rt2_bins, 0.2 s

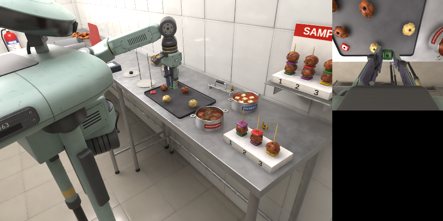R 648 31 114, 0 1 -100, -30 -95 -1, 27. Base. Camera -48 -569 536, 62 59 -52, 64 -76 -10

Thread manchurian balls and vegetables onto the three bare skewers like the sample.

0 118 86 137 128 129 126 203 128 128 128
